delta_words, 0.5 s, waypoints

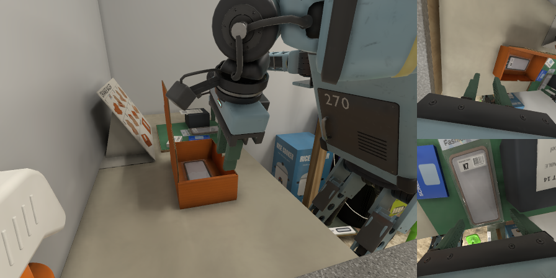R 37 320 1015, 0 100 0, -27 0 96, 100. L 30 166 336, -9 94 32, -23 -33 91, 31. Base. Camera 377, 0 38 93, 100 1 0

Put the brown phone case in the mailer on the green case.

R down 29 tipaway 0 L right 0 B500500500
